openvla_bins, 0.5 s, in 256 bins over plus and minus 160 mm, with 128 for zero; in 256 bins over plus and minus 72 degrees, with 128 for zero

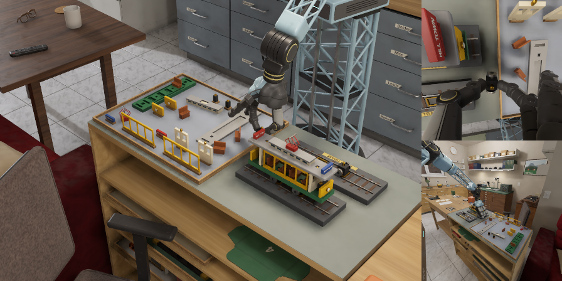R 157 -38 1795, -12 80 59, -63 -52 57, 20, tips 0 -23 175, 30 108 171, 0 21 178, -30 95 176. Camera 1957, -2 -82 -57

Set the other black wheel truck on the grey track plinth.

212 145 96 128 120 126 9 128 128 128 128 128 128 128 128 128 128 128 128
